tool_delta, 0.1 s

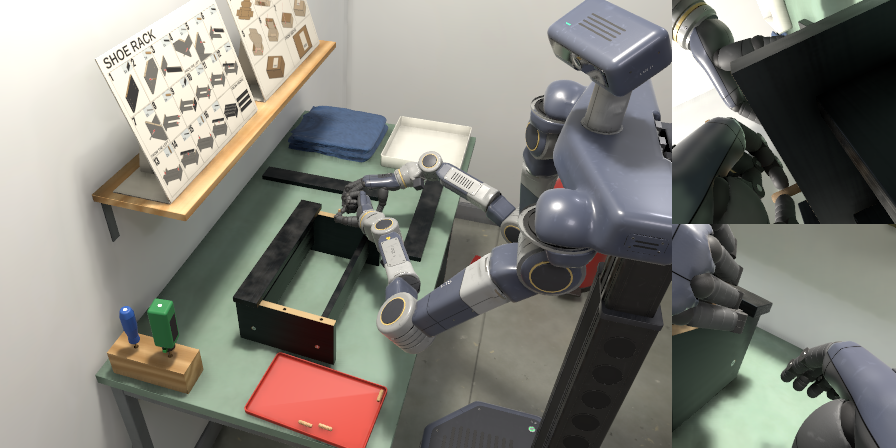R 73 1003 1341, -47 86 -22, -88 -43 18, 80, tips 15 -1 124, 21 95 125, 4 95 125, -13 94 121, -28 96 107. L 8 945 1254, -84 29 45, -47 1 -88, 0, tips 17 -35 106, 19 -56 108, 7 -45 63, -10 -43 56, -21 -42 51. Base. Camera 1093, 0 62 79, 100 0 0

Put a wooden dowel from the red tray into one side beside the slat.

R500500500500500500501t500500500i500501500l500500500 L500500500500500500507t500505501i499493500m500501503r500501502l500500501 B500500500
